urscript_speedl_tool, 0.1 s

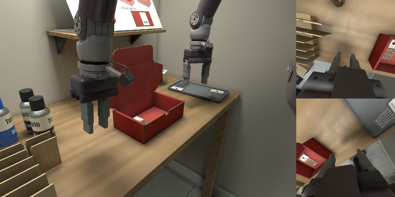R 190 233 684, 0 99 -12, 95 3 30, 70. L -123 243 378, -7 99 -8, 67 10 74, 31. Base. Camera 347, 1 41 91, 100 -2 0

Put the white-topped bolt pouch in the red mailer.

speedl(in_tool([0.130, 0.192, 0.047, -0.20, 0.63, 1.44]), a=5) # right
rq_move(66) # right
speedl(in_tool([0.000, 0.000, 0.000, 0.00, 0.00, 0.00]), a=5) # left
rq_move(171) # left
set_base([0.000, 0.000, 0.00])
